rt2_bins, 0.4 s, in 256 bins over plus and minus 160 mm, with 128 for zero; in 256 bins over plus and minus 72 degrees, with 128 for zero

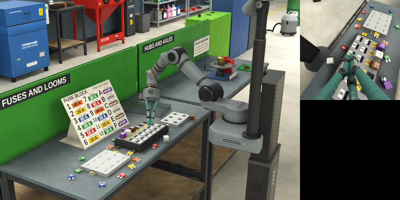R 541 52 924, -26 62 -74, 46 75 47, 2. Base. Camera -466 2002 1875, 43 -83 -35, -89 -46 0

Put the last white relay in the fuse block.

0 103 120 124 112 90 195 255 128 128 128
